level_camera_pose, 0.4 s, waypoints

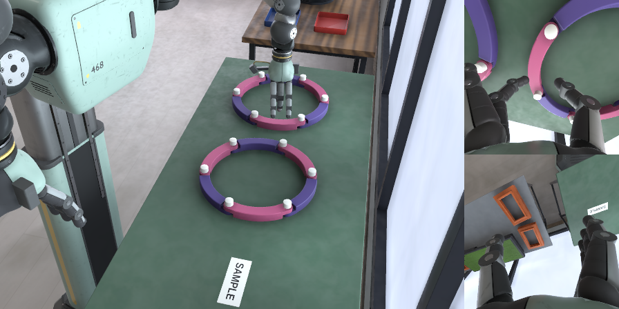R -266 495 428, 0 100 0, 52 0 85, 126, tips 0 -75 145, 23 74 147, 0 74 147, -23 74 147. L 152 848 1329, 0 100 -7, 2 7 100, 42, tips 0 31 145, 23 -100 131, 0 -29 147, -23 -99 132. Base. Camera 934, 0 62 78, 100 -1 0
R433624357500600500552500585126t500500500i500500500m500500500r500500500 L538712582500600493502507600042t500500500i500500500m500500500r500500500 B500500500

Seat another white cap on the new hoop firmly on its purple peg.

R434624357 L556713580503600493458507590046t500502500i500498498m500499500r500497497
